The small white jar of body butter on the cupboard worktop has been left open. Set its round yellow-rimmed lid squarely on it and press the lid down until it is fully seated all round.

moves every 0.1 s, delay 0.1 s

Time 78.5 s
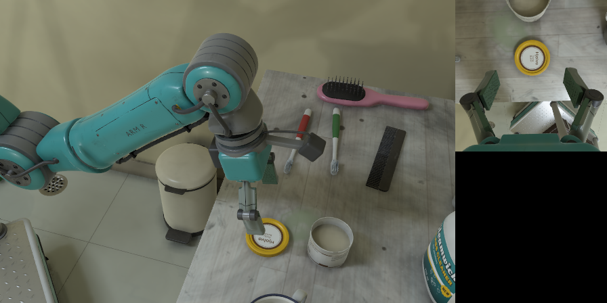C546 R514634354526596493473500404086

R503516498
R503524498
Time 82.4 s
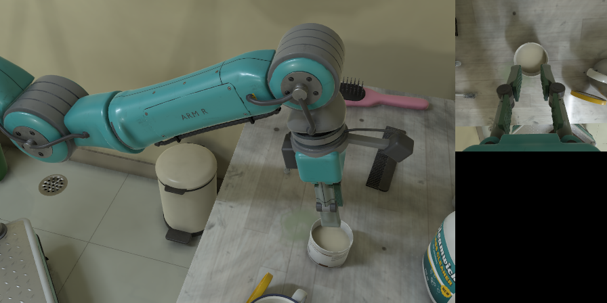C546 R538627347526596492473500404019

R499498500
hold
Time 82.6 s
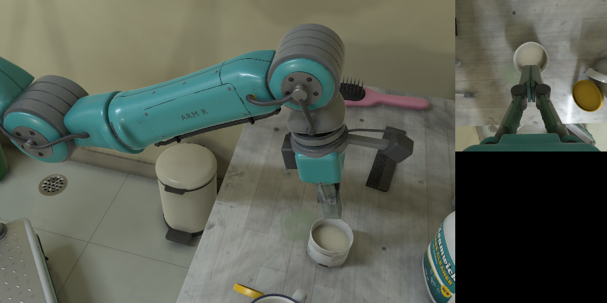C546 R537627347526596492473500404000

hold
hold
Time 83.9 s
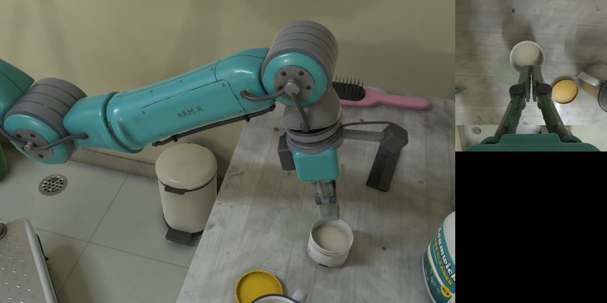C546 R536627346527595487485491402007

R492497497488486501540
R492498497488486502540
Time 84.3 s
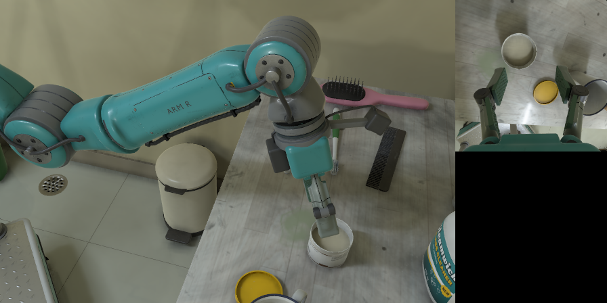C546 R533626345529593477508473404075

R491499498488486503500
R491499498488486503500
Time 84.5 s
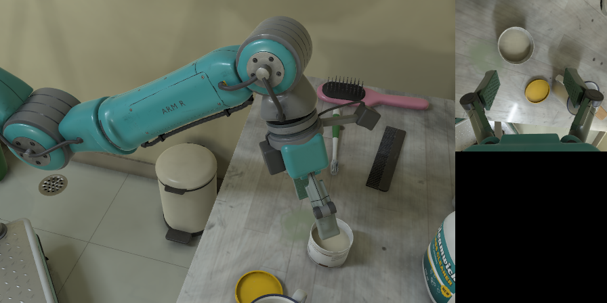C546 R531626344530591472519466408086

R491499497488486504500
R491499496488487504500
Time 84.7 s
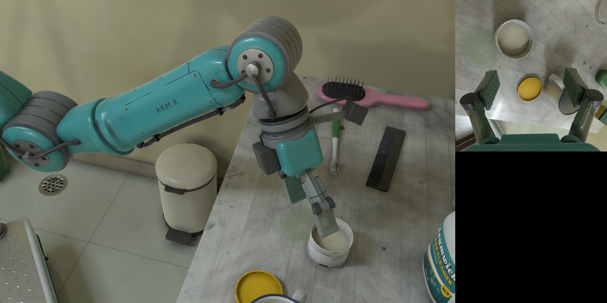C546 R530626344531589467530458414086

R490500497488487505500
R490500497488487505500
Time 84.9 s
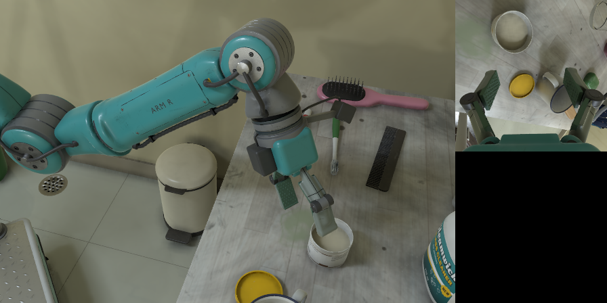C546 R528626343532587462540452422086

R490501497488487505500
R491500497488488506500
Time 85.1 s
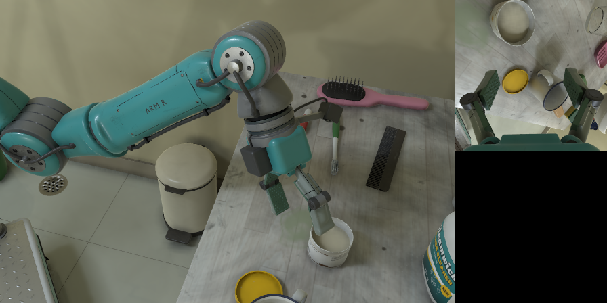C546 R525627342533584457552446434086

R491501497488488506500
R490501496488488506500
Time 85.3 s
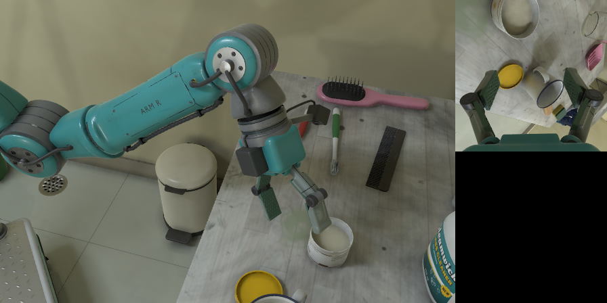C546 R524627342533582453558443442086

R490502496488488507500
R491501496488489508500
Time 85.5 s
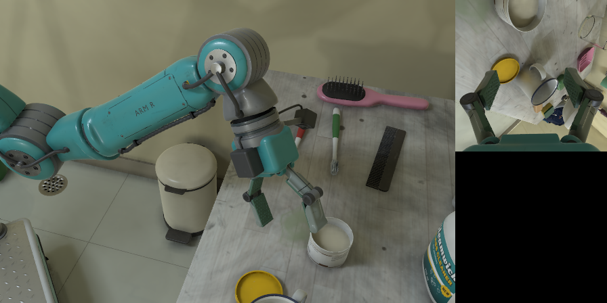C546 R522628341534579449566442453086

R491502496488489508500
R491502496488489508500
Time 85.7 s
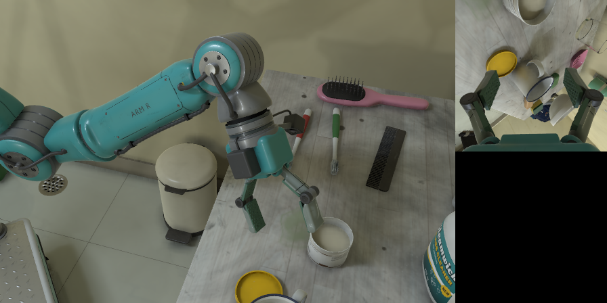C546 R520629340533576445574442465086

R491503497488489508500
R492503497488489508500
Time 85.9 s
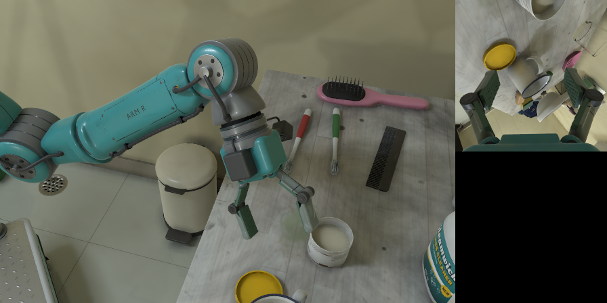C546 R518629339534573441580444477086

R492503496487490509500
R492503496487490509500
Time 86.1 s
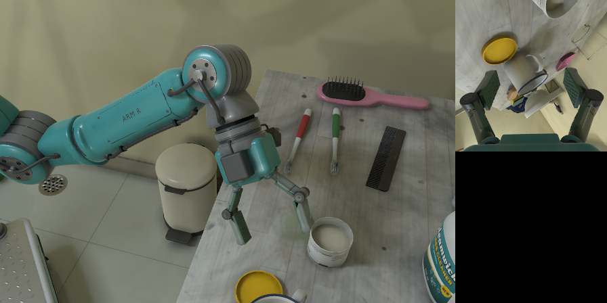C546 R517631338534570437585448489086

R492504496488490509500
R492504495488491510500
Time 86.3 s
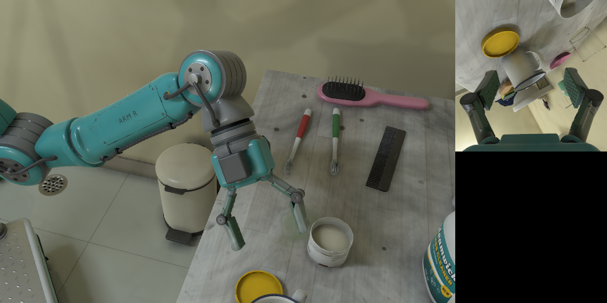C546 R515632337535566433589454501086

R493504495488492510500
R493505495488492510500
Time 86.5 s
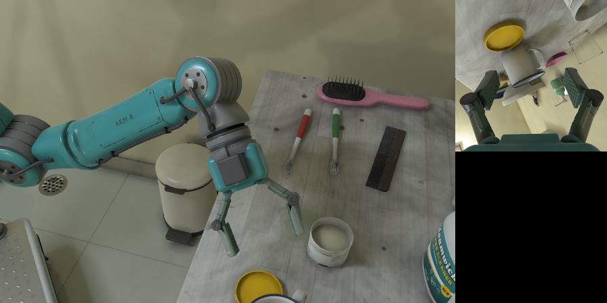C546 R514633336534562429592462511086

R494505495487491511500
R494506496487492511500
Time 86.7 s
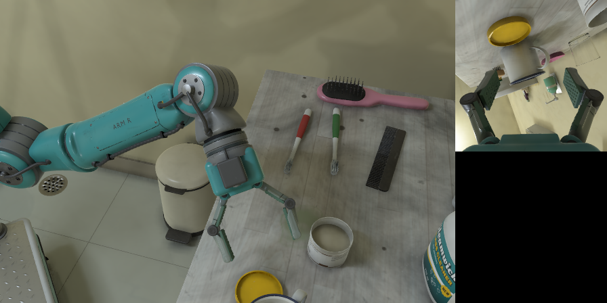C546 R513634335534558426594471520086

R495505496488493511500
R496505496490493510500
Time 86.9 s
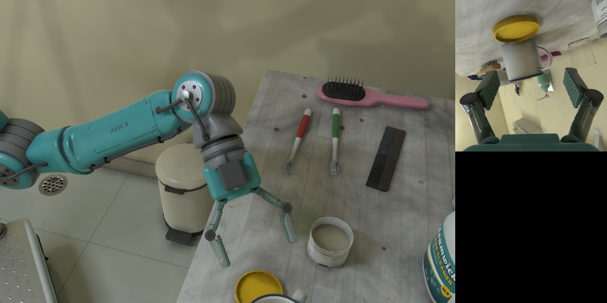C546 R512636334534554423594482528086

R497505496491494509500
R497503497492496507500
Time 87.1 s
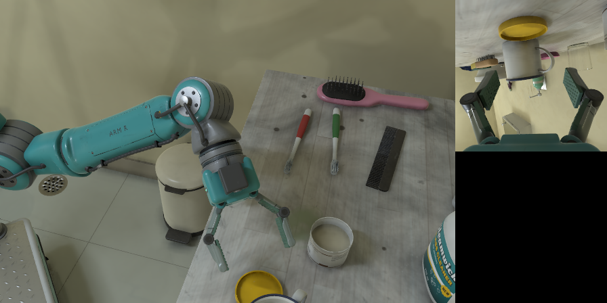C546 R511637333534550421593491534086

R498502498494497505500
R498501499
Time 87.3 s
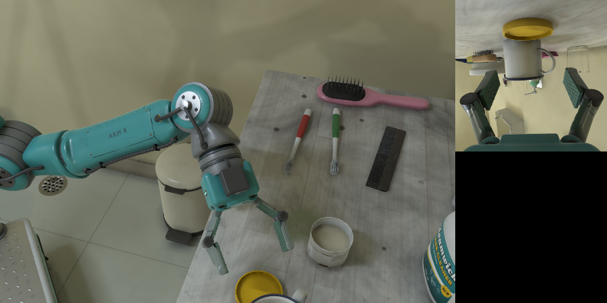C546 R511638332534548419593498537086

hold
R499498500500500500500
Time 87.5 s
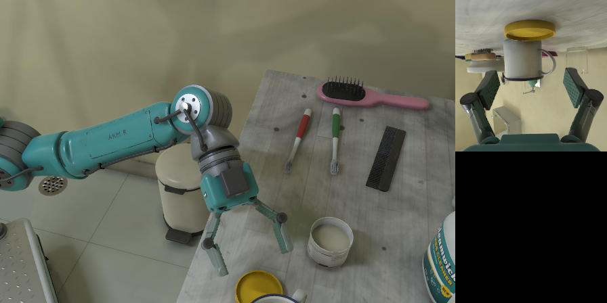C546 R511638332534547418592500538086

hold
R499500499
R501509495
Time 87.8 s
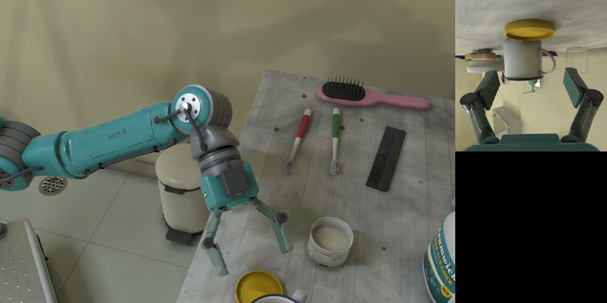C546 R511638332534547418592500538086

R503519492
R503523491
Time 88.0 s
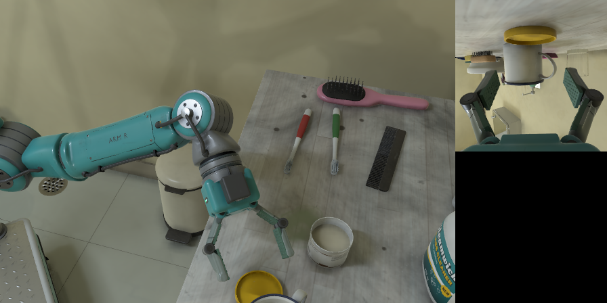C546 R511641331534547418592500538086

R502522492
R501517494
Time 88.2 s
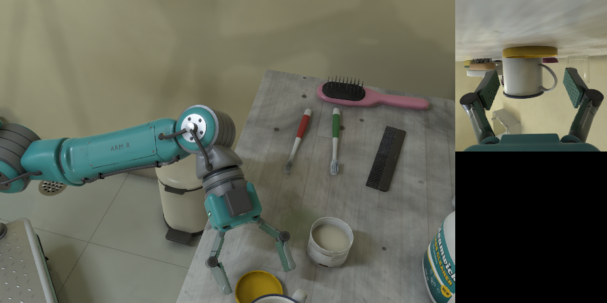C546 R512647329534547418593500538086

R500510497
hold
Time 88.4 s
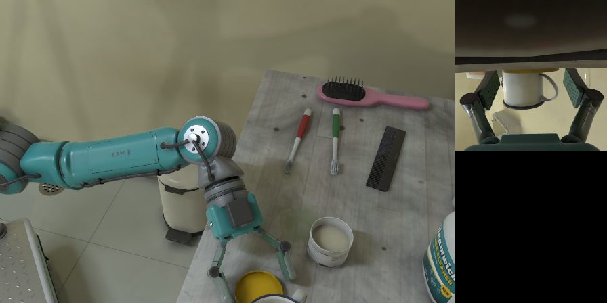C546 R513651328534547418592500538086

hold
R499499500500500500460
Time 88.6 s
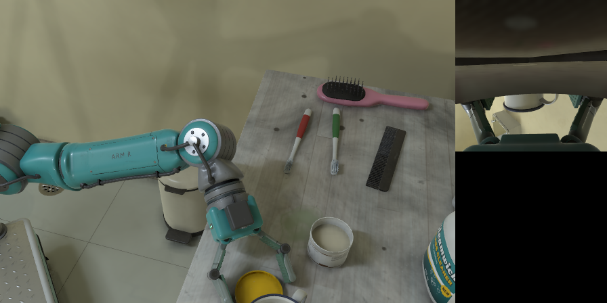C546 R513651328534547418592500538086

R499499500500500500460
R499498500500500500460
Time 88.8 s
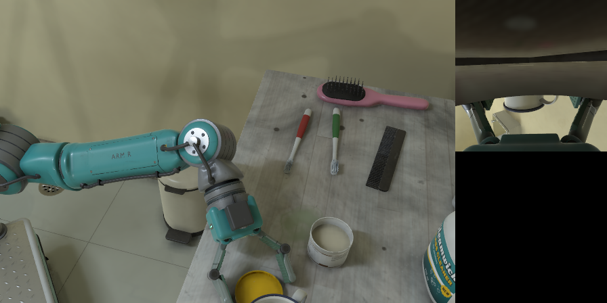C546 R512651328534547418592500538086

hold
hold
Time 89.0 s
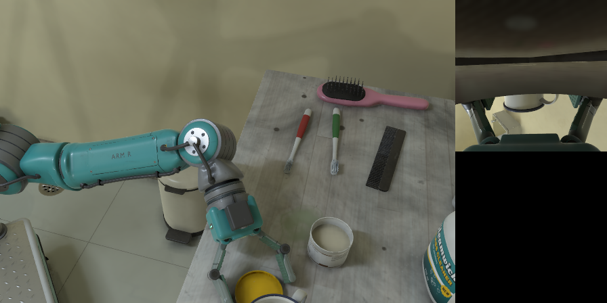C546 R512651328534547418592500538081

R499499500500500500460
R499499500500500500490
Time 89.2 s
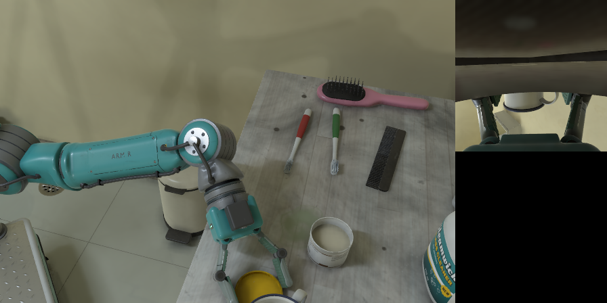C546 R512651328534547418592500538071

R499499500500500500490
R499499500500500500490
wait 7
R497493504
R496487508500500499500
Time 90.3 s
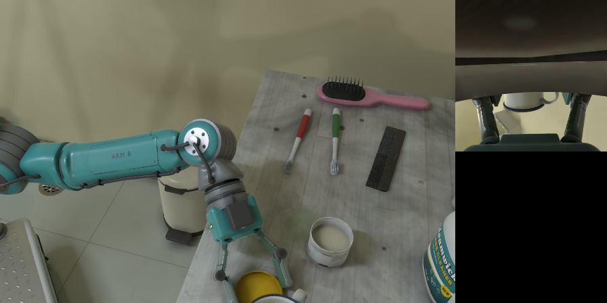C546 R512651328533547418593500538071

R496484509502501496500
R496485508505502492500
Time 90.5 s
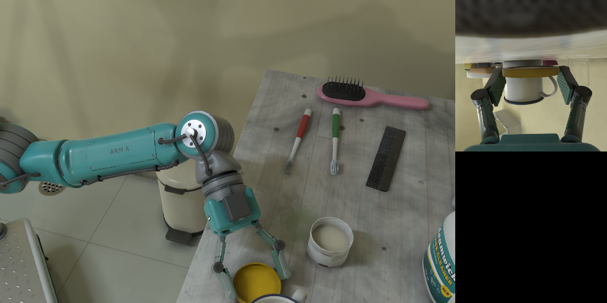C546 R512648330534547418593499538071

R497487506507504488500
R497489505508505485500
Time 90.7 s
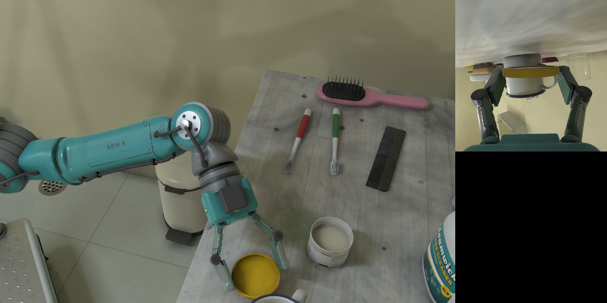C546 R511645332536548420593490536071

R498490505509504485500
R498490506510504485500
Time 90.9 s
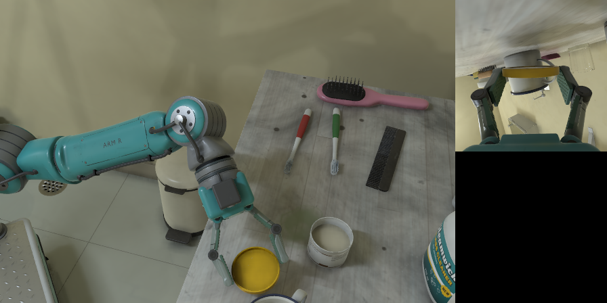C546 R511643333539549422592477531071

R498491506510505485500
R498492507510505486500
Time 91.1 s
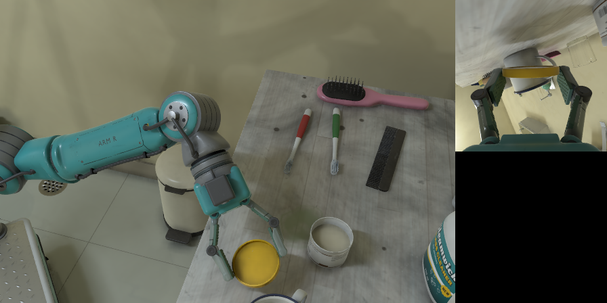C546 R510641334542550424590464526071

R498491507510504486500
R499492507511505486500
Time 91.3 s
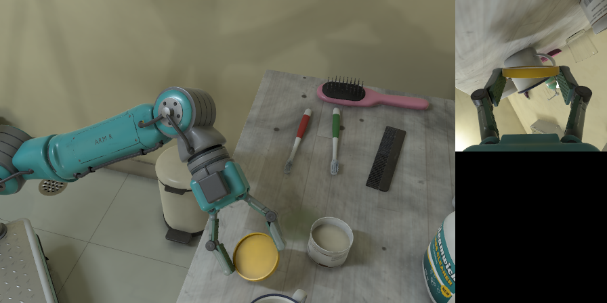C546 R510640336545551427586453519071

R499493508511505486500
R498493509511505486500
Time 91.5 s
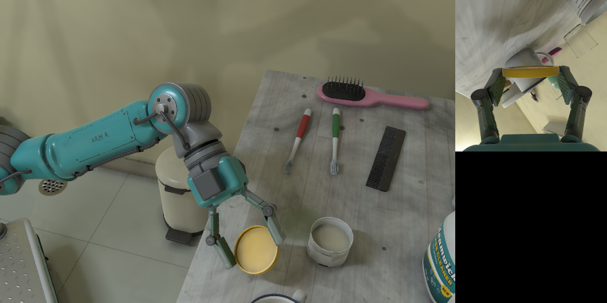C546 R510638338547553429581442511071

R498494509512505486500
R499494509512505487500
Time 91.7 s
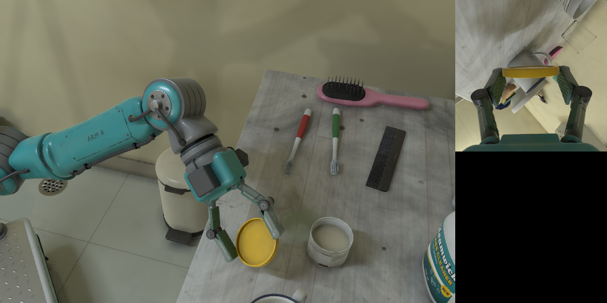C546 R510637340551553432574433503071

R499494509512505488500
R499495509512505488500
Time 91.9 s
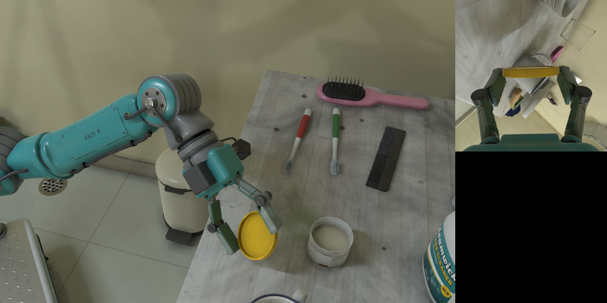C546 R510636342553554435567426494071

R500496509512505487500
R501496510512506487500
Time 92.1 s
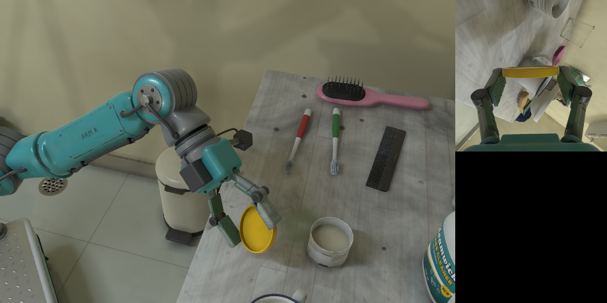C546 R510635344556555438560421484071

R501495510513506488500
R501497510513505489500
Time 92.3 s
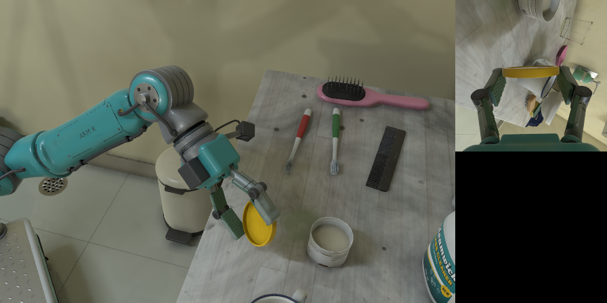C546 R511634347559556441549418471071

R501498510513505489500
R501498510514505489500
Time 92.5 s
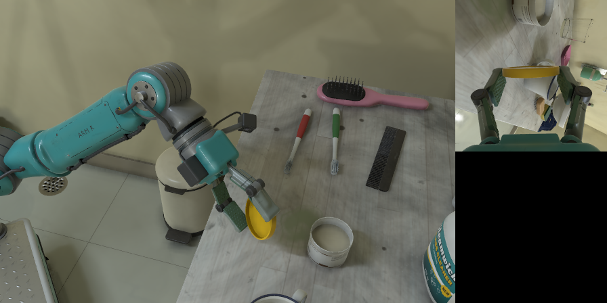C546 R511634348561556444542417463071

R502498510514506489500
R503500509514506490500
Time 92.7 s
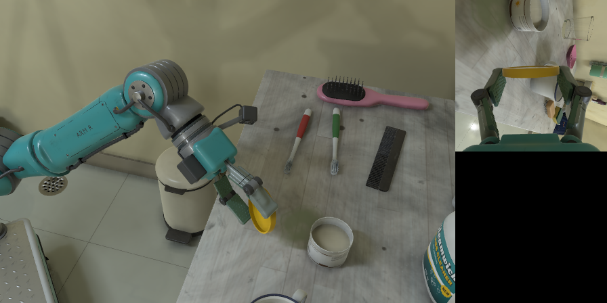C546 R512634351564557448531419450071

R504501509514505490500
R504501508514506490500
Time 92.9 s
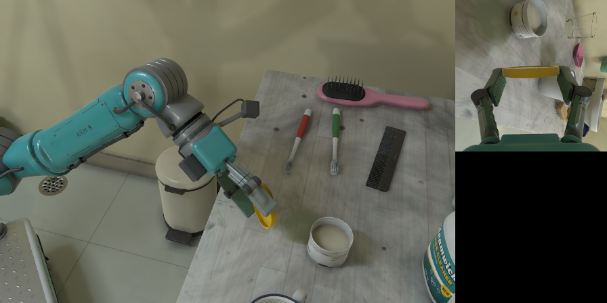C546 R512634353565557451525422442071

R504502508515506490500
R505503508515505490500
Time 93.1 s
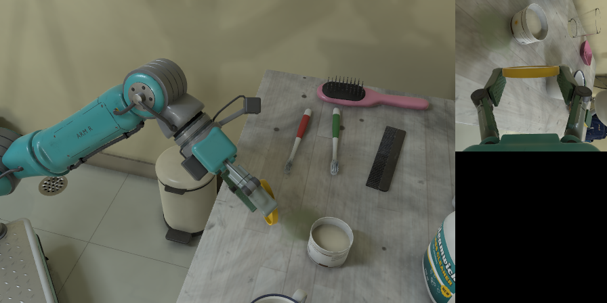C546 R514635355567558454516428433071

R505504506514505491500
R505504505515506492500
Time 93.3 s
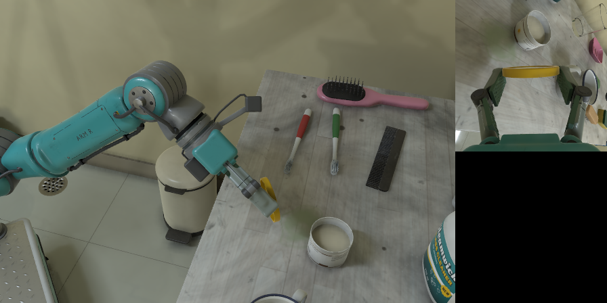C546 R515636356570558458508435424071

R506504504515506492500
R506505503515506492500
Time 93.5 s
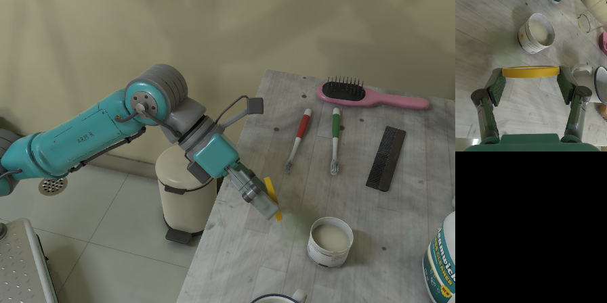C546 R516637357571558461500444417071

R506506503516506492500
R506506502516506492500
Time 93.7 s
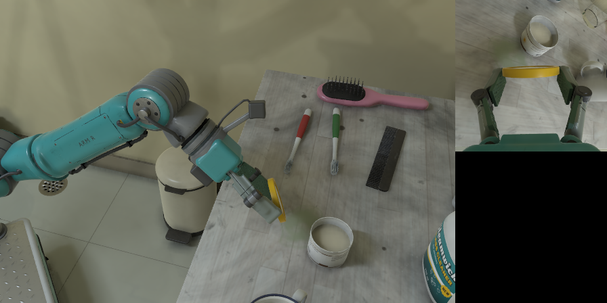C546 R518639358573558464493454411071

R505506502516505493500
R505506501516505493500
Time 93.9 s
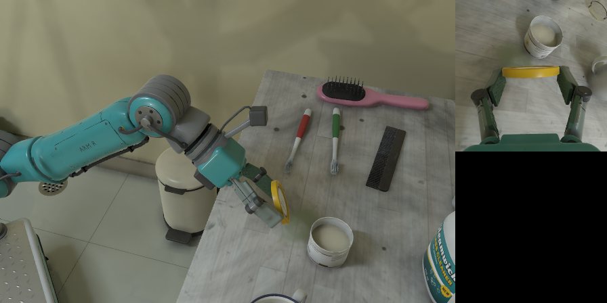C546 R520641358575558468486466407071

R505506500515506493500
R504506500515506494500
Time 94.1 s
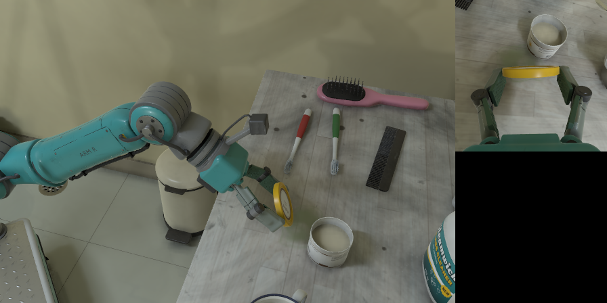C546 R521643359577558473479482404071

R503505500513505495500
R502505500510503496500
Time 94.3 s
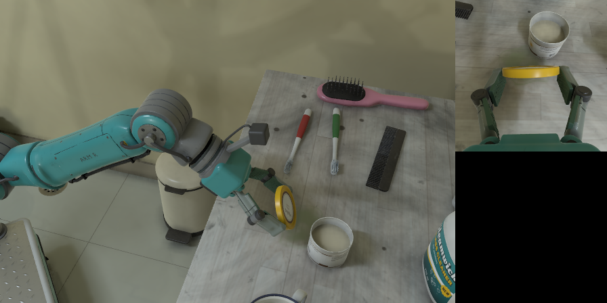C546 R522644359578558475476491403071

R501506500506502498500
R501507500503501499500
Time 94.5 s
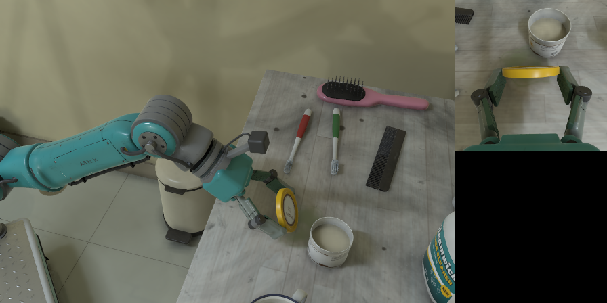C546 R523646359579557477474498404071

R501504500
hold
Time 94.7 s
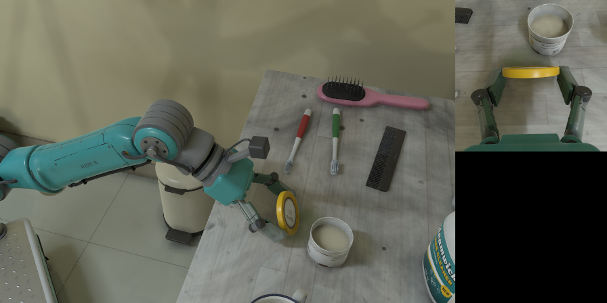C546 R523647359579557478473500404071

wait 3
R499498499
hold
hold
